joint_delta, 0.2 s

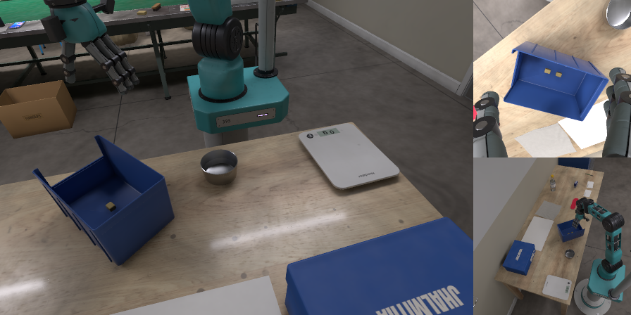R joints 40 14 98 0 68 -101, 344 -271 1139, 0 0 -100, 49 87 0, 106, tips 0 -64 122, 19 62 123, 0 62 123, -19 62 123. Camera 869 -121 1360, -74 13 -66, 22 97 -5

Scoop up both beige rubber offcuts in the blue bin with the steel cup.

R463486560500455702500
